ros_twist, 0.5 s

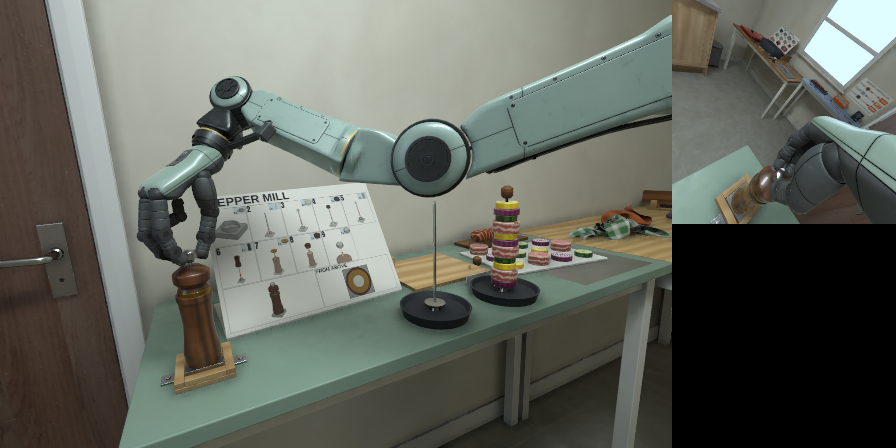R 811 135 203, 0 1 -100, 35 94 1, 16, tips 20 36 149, 31 71 149, 8 71 149, -13 50 70. Base. Camera 404 488 325, 40 -90 -19, -92 -39 -6

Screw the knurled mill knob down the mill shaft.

twist: {linear: {x: -0.003, y: 0.000, z: 0.000}, angular: {x: -0.01, y: 0.01, z: -1.24}}
gripper: {position: 0.000}
thumb: {thumb_x: 0.002, thumb_y: 0.008, thumb_z: -0.002}
index: {index_x: 0.000, index_y: -0.003, index_z: -0.001}
middle: {middle_x: -0.001, middle_y: -0.003, middle_z: -0.001}
ring: {ring_x: 0.000, ring_y: 0.004, ring_z: -0.002}
cmd_vel: {linear: {x: 0.000, y: 0.000}, angular: {z: 0.000}}
